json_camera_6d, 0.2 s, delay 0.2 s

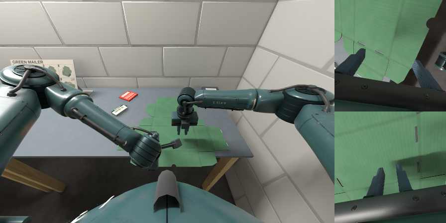R 75 102 554, 1 74 67, 100 -1 0, 25. L -53 161 465, -1 33 95, 0 95 -33, 100. Base. Head 0 42. Camera 507, 0 -74 -67
{"right": {"position": [0.075, 0.102, 0.554], "rotation": [-0.007, -0.675, 0.738, 1.000, -0.009, 0.000], "gripper": 0.025}, "left": {"position": [-0.053, 0.161, 0.465], "rotation": [1.000, 0.000, 0.010, 0.003, 0.945, -0.327], "gripper": 0.100}, "base": [0.000, 0.000, 0.000], "head": [-0.001, 0.735]}

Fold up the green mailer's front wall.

{"right": {"position": [0.074, 0.103, 0.554], "rotation": [-0.007, -0.669, 0.744, 1.000, -0.008, 0.001], "gripper": 0.025}, "left": {"position": [-0.046, 0.171, 0.455], "rotation": [1.000, 0.000, 0.009, 0.003, 0.944, -0.330], "gripper": 0.100}, "base": [0.000, 0.000, 0.000], "head": [-0.001, 0.734]}
